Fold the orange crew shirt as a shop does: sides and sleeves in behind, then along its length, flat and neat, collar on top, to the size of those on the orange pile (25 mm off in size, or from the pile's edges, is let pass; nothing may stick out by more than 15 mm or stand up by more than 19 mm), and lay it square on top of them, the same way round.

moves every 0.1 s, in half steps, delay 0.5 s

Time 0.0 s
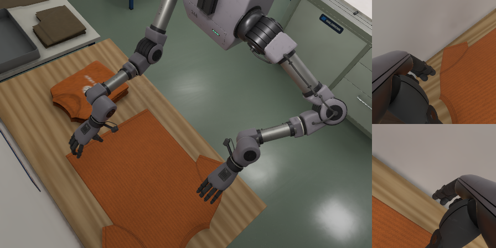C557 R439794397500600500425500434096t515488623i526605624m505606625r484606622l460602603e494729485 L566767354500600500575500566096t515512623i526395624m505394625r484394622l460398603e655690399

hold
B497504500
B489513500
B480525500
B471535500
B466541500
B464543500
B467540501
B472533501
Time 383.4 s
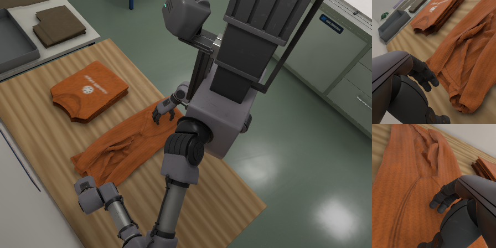C557 R521830465504599487406500466061t515509624i524584626m505585625r486585621l464585610e607778438 L448810354502600501546500411050t515486624i523421625m505421625r486421621l465420609e513737277

hold
hold
hold
hold
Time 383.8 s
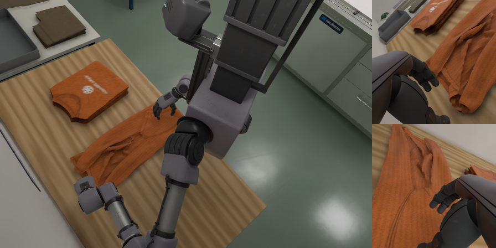C557 R521819465504599488406500466060t515509624i524584626m505585625r486585621l464585610e607778437 L448810354502600501546500411050t515486624i523421625m505421625r486421621l465420609e513737277

B500499501
L498500502 B500499502
B501499503
L496500502500502500500 B501499503
L496500502 B500498504
L496500504500502500500 B500498505
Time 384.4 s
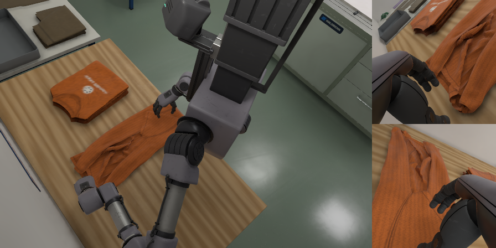C557 R521816465505599487406500466060t515509624i524584626m505585625r486585621l464585610e606778437 L448810354502600501546500411050t515486624i523421625m505421625r486421621l465420609e513737277

L496500504500502500500 B501498506
L494500504500502500500 B501497506
L492500506500504500500 B501497507
L494500508500504500500 B501496508
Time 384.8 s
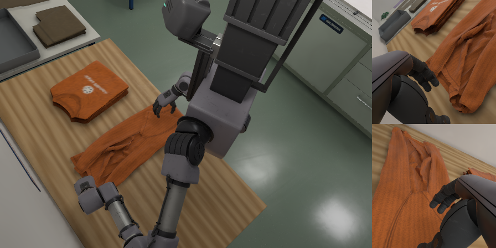C557 R520816466505599487406500465060t515509624i524584626m505585625r486585621l464585610e606778439 L448810354502600501546500411050t515486624i523421625m505421625r486421621l465420609e515739278

L494500506500504500500 B501496509
R500500500 L492500506500504500500 B501496510
L490500506500504500500 B501496511
L490500508500504500500 B501495511
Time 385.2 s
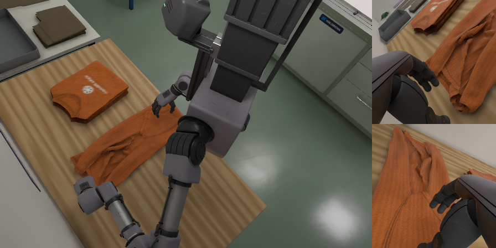C557 R519816466505599487407500463060t515509624i524584626m505585625r486585621l464585610e605778441 L448810354502600501546500411050t515486624i523421625m505421625r486421621l465420609e517742280

L490500510500504500500 B501495512
L490500510500506500500 B501494513
L488500508500506500500 B501494514
L488500510500506500500 B501494514
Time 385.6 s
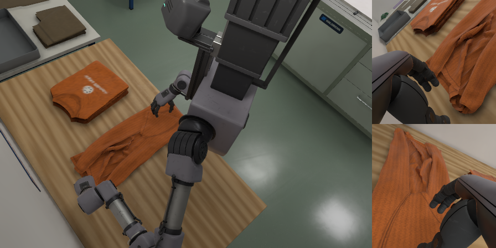C557 R518816466505599488408500460060t515509624i524584626m505585625r486585621l464585610e604778444 L448810354502600501546500411050t515486624i523421625m505421625r486421621l465420609e521746284

L488500512498506500500 B502494515
L486500512498506500500 B502493516
L486500512500506500500 B502493516
L486500512500506500500 B501493517
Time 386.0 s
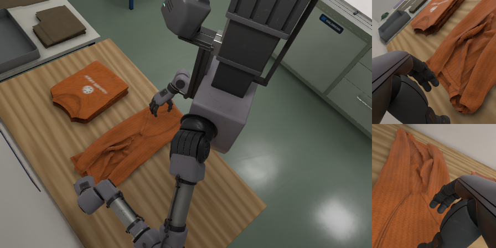C557 R516816467506599488410500457060t515509624i524584626m505585625r486585621l464585610e603778448 L448810354502600501546500411050t515486624i523421625m505421625r486421621l465420609e525752289

L486500512500506500500 B501493517
L484500512500508500500 B502492518
L484500514500508500500 B502492519
L484500516500508500500 B502492519
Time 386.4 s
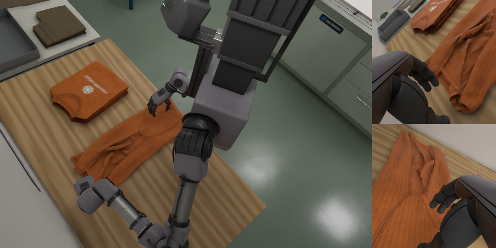C557 R513816468506599488412500453060t515509624i524584626m505585625r486585621l464585610e601778453 L448810354502600500546499411050t515486624i523421625m505421625r486421621l465420609e529758296

L484500514500508500500 B502492520
L482500514500508500500 B502491520
L482500516500508500500 B502491521
L484500516500508500500 B502491521
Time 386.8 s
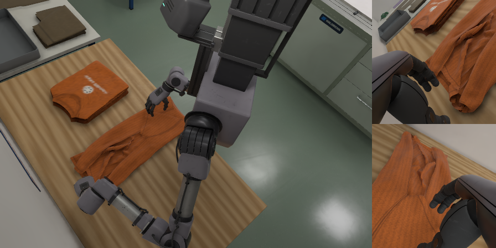C557 R510816468507599489415500448060t515509624i524584626m505585625r486585621l464585610e599778458 L448810354502600501546500411050t515486624i523421625m505421625r486421621l465420609e532764303

L484500514498508500500 B502491521
L480500514498508500500 B503490522
L480500518500508500500 B503490523
L480500518500510500500 B502490523
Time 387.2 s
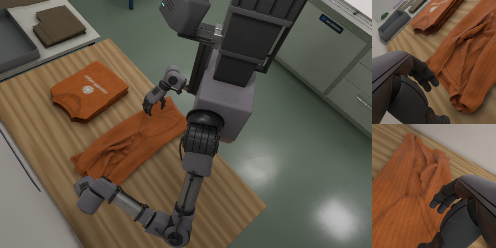C557 R507816469508599489418500443060t515509624i524584626m505585625r486585621l464585610e596778464 L448810354502600501546500411050t515486624i523421625m505421625r486421621l465420609e534769312

L482500514500510500500 B502490523
L482500516500510500500 B502490523
L480498518500510500500 B503490524
L480500518500508500500 B503490524
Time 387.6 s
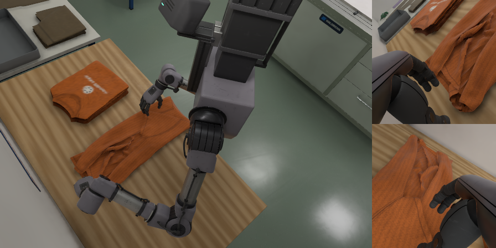C557 R504816469508599489421500438060t515509624i524584626m505585625r486585621l464585610e593778469 L448810353502600500546500411050t515486624i523421625m505421625r486421621l465420609e535772320

L480500518500508500500 B502490524
L480500518498510500500 B502490525
L480500518498510500500 B503490525
L478500518500510500500 B503489525
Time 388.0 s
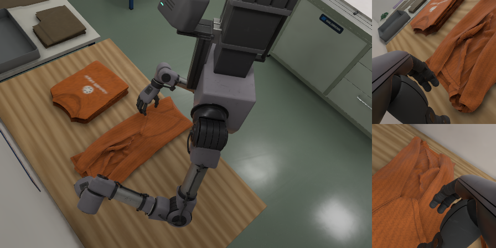C557 R499816470509599490427500432060t515509624i524584626m505585625r486585621l464585610e588778477 L448810354502600501546500411050t515486624i523421625m505421625r486421621l465420609e535775331

L478498518500510500500 B503489525
L480500518500510500500 B502489525
L478500518500510500500 B502489526
L478500518500510500500 B503489525
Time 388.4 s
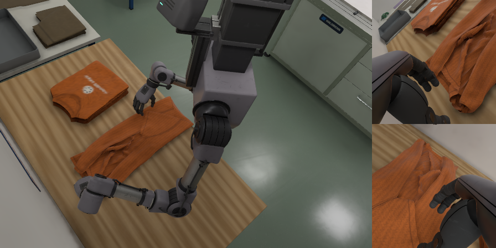C557 R495816469510599491432500427060t515509624i524584626m505585625r486585621l464585610e583778484 L449810353502600501546500411050t515486624i523421625m505421625r486421621l465420609e534777340

L478500518500510500500 B503489525
L478500518500510500500 B503489526
L480500520498510500500 B503490526
L482500518498510500500 B502490525
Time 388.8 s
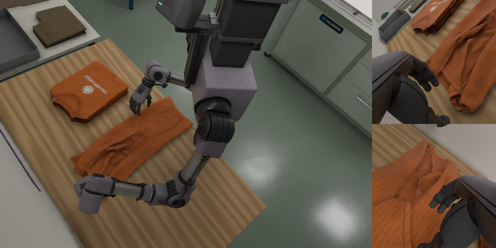C557 R491816469510599492437500422060t515509624i524584626m505585625r486585621l464585610e579778488 L448810353502600501546500411050t515486624i523421625m505421625r486421621l465420609e533777347

L478498518500510500500 B502489525
L480500518500510500500 B503489524
L478500518500510500500 B503489524
L478500518500510500500 B502490524
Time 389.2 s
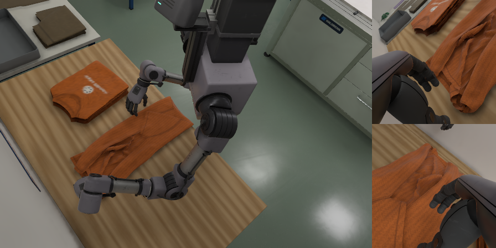C557 R486816468511599493444500417060t515509624i524584626m505585625r486585621l464585610e571778496 L448811353502600501546500411050t515486624i523421625m505421625r486421621l465420609e530777356

L482500518500510500500 B502490525
L482500516500510500500 B503490524
L480498516500508500500 B503490524
L478498518500508500500 B502490523
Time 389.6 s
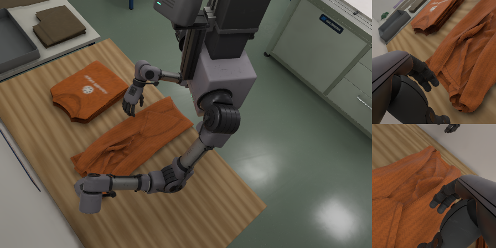C557 R482816467512599493450500413060t515509624i524584626m505585625r486585621l464585610e565778501 L448810354502600501546500411050t515486624i523421625m505421625r486421621l465420609e527775362

L482500516498510498500 B502490523
L482502516500510500500 B502490523
L480500516500508500500 B503490523
L482500516500508500500 B503491522
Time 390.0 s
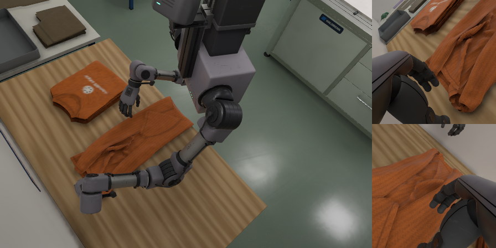C557 R478816465512599494457500410060t515509624i524584626m505585625r486585621l464585610e558778505 L448810353502600501546500411050t515486624i523421625m505421625r486421621l465420609e525774368

L482498516500510500500 B502491521
L482500514500510500500 B502491522
L482500516500508500500 B502491521
L484500514500508500500 B502491520
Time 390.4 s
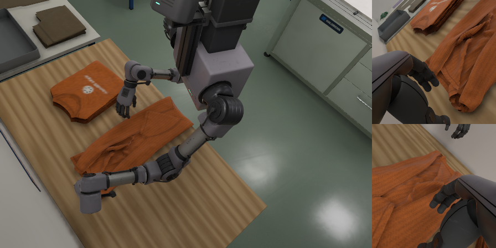C557 R475816464513599495463500407060t515509624i524584626m505585625r486585621l464585610e553778509 L448810353502600501546500411050t515486624i523421625m505421625r486421621l465420609e523772371

L484500514500508500500 B502491520
L484500514500508500500 B502492519
L484498514498508500500 B502492519
L486500512498506500500 B502492519
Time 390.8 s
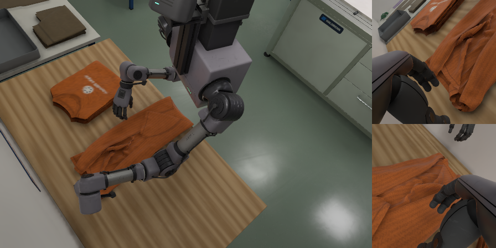C557 R472816462513599496470500405060t515509624i524584626m505585625r486585621l464585610e545778513 L448811353502600501546500411050t515486624i523421625m505421625r486421621l465420609e520769376

L484500514500506500500 B502493518
L484500512500506500500 B502493517
L486500510500506500500 B502493516
L488500512500506500500 B501493516
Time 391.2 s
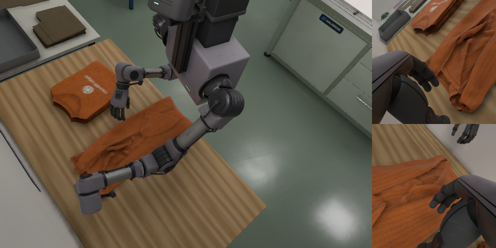C557 R469816460513599497475500403060t515509624i524584626m505585625r486585621l464585610e539778515 L448810353502600501546500411050t515486624i523421625m505421625r486421621l465420609e518767379

L488500512500506500500 B501494515
L488500510500506500500 B501494514
L488500508500506500500 B502494513
L490498510500506500500 B502494513
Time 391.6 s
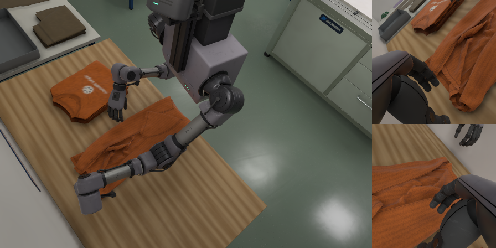C557 R466816458513599497481500402060t515509624i524584626m505585625r486585621l464585610e533778517 L448810353502600500547499412050t515486624i523421625m505421625r486421621l465420609e516765381

L490498508500504500500 B501495512
L492500506500504500500 B501495512
L492502508500504500500 B501496511
L490500508500504500500 B501496510
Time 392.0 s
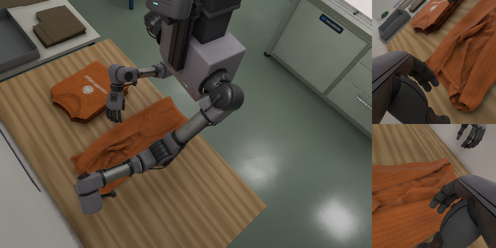C557 R465816457513599498485500401060t515509624i524584626m505585625r486585621l464585610e530778518 L449810353502600501546500411050t515486624i523421625m505421625r486421621l465420609e515764382

L492500506500504500500 B501496509
L494500506500504500500 B501496508
L494500506 B500497507
L494500504500502500500 B500497507
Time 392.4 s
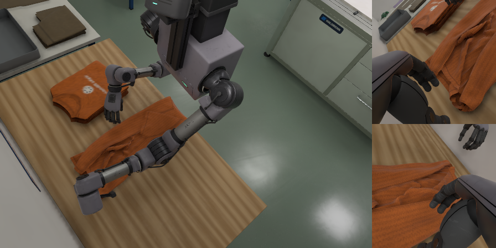C557 R463816456513599498489500401060t515509624i524584626m505585625r486585621l464585610e525778519 L449810353502600501546500411050t515486624i523421625m505421625r486421621l465420609e514762383

L496500504500502500500 B501497506
L496498502500502500500 B501498505
L496498502500502500500 B500498504
L498500502 B500499504
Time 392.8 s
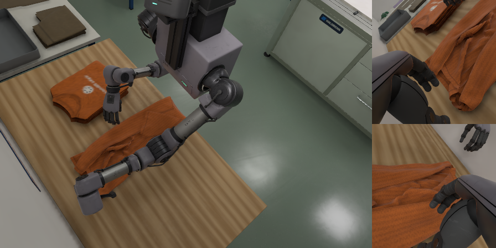C557 R461816454513599499492500400060t515509624i524584626m505585625r486585621l464585610e522778520 L448810353502600501546500411050t515486624i523421625m505421625r486421621l465420609e513761384

B500499503
L498500500500502500500
hold
hold
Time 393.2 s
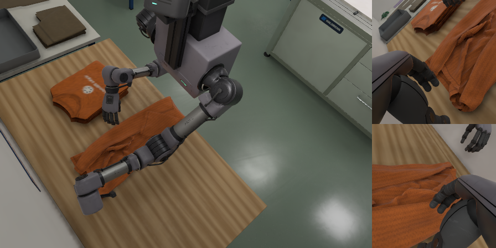C557 R460816454513599499493500400060t515509624i524584626m505585625r486585621l464585610e521778521 L448810353502600501547500411050t515486624i523421625m505421625r486421621l465420609e512760385

hold
R492500490500496500500t500504501i500497500m500496500r500496500l500498500 L500500500500498500500t500502500i500497500m500498500r500497500l499497500
R482500478500494502500t500505501i500496500m500495500r500495500l501497500 L502502500500496500500
R476498470498492502500t500505500i500496500 L502502498500496500500m500498500
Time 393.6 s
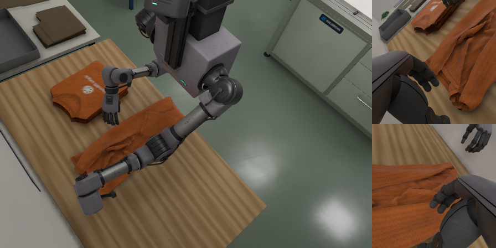C557 R461816454513599499494500400060t515509624i524584626m505585625r486585621l464585610e520778521 L449810353502600501546500411050t515486624i523421625m505421625r486421621l465420609e512759385

R474498468498490502500t501504500m500499500l501497500 L504502498500496502500
R470498466498488502500t501512498i500494499m500497499 L504502500502494502500
R470498462498488502500t500501500i500499500m500499500l500499500 L504502500502492500500
R465498458498486502500t500497500 L504502500500492500500
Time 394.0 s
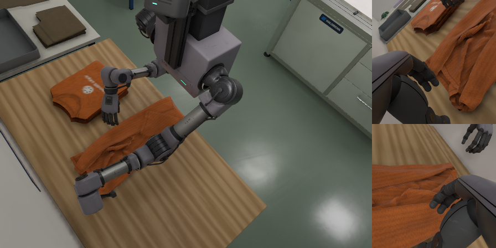C557 R459816452513599499496500400055t515512625i524582626m505581625r486582621l464583610e518780518 L449810353502600501547500412053t515487624i524419625m505419625r486419621l465418609e513760385

R463498458498486502500 L502504500500494502500
R461498458498486504500t500497500 L502504500502494502500
R461496454498486504500 L504502500502492502500
R461496452498486504500 L506502500500492502500
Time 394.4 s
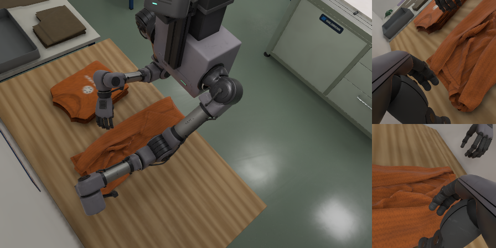C557 R452816444512599499505498400042t515520624i523577625m505578625r486580621l465580610e509783510 L450811353501600502551501414054t515488624i524418625m505418625r486418621l464417609e514762385

R459498450498484504500 L506504500500492500500
R459498452498484502500 L504504500500492500500
R459496450498484502500 L504504500502492502500
R459498452498484504500 L504504500502492502500
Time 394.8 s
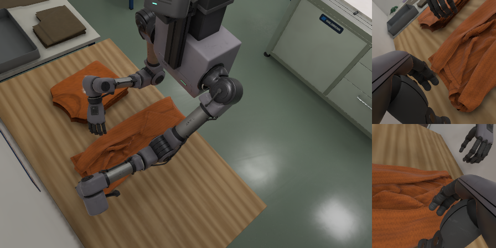C557 R445816436510599499514497401050t515514624i523579626m505579625r486580621l465580610e501785503 L450811353500600502555502417054t515488624i524418625m505418625r486418621l464417609e516763386

R459498450496484504500 L506504500500492500500
R459498452496486504500 L504502500500492500500
R459498454498486504500 L504502500502492502500
R463498456498486504500 L504504500502492502500
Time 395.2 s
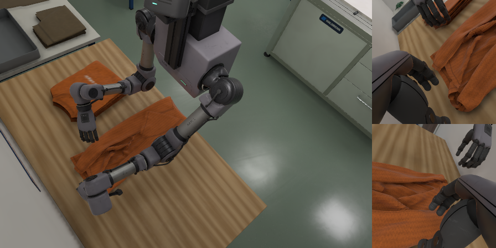C557 R436815425508600499526496404050t515514624i523579626m505579625r486580621l465580610e490785492 L451812353499600502560502420054t515488624i524418625m505418625r486418621l464417609e518765387

R465496458498486504500 L504502498500492502500
R466496460498488504500 L504504500500494500500
R468498462498488502500 L504504500502494500500
R472498464498488502500 L504502500502494502500
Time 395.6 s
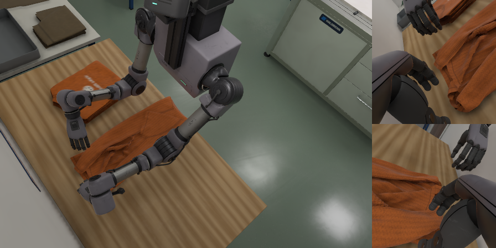C557 R426815413506600498539496408050t515514624i523579626m505579625r486580621l465580610e476782479 L452813353498600503566504425054t515488624i524418625m505418625r486418621l464417609e521768388

R474498468498490502500 L502502500500494502500
R478498472498492502500 L502502500500494500500
R480498476498492502500 L502502502
R488500486 L502500500500498500500
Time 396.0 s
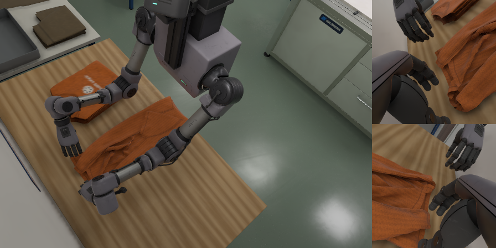C557 R419814404504600497548495413050t515514624i523579626m505579625r486580621l465580610e467777470 L453814353497600504569504428054t515488624i524418625m505418625r486418621l464417609e523769389

R496500496
hold
hold
R508510494500500502500t500502500i500498500m500498500r500498500
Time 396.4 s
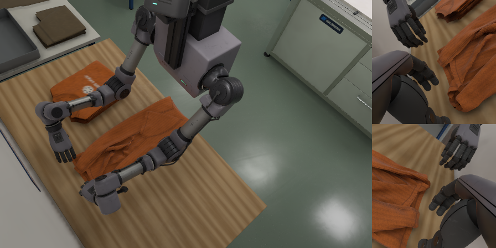C557 R413814398503600496555495416050t515514624i523579626m505579625r486580621l465580610e461772464 L453814353496600504572505431054t515488624i524418625m505418625r486418621l464417609e525771390

R516518486t500501500r500495500l501497500
R524526482502498500500t500510499i500495499m500497499l501495500
R526528480502498502500t500501500i500498500m500499500r500499500l500501500
R528530478502498502500t500501500r500499500l500500499
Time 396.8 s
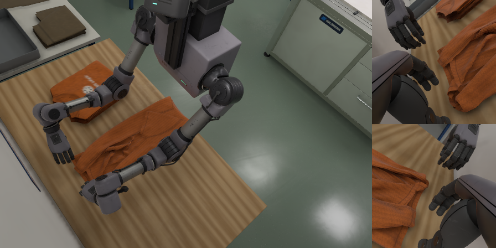C557 R413814397503600496555495417050t515514624i523579626m505579625r486580621l465580610e460771464 L454814353496600504573505431054t515488624i524418625m505418625r486418621l464417609e525771390

R530534476502498502500t501510498i499494499m500496499l500498499
R528532476t500500501i500499500m500499500l500501500
R526528478502498502500t500504500i500497500m500499500l500499500
R524526482t499495501i500502501m500500501l500499500
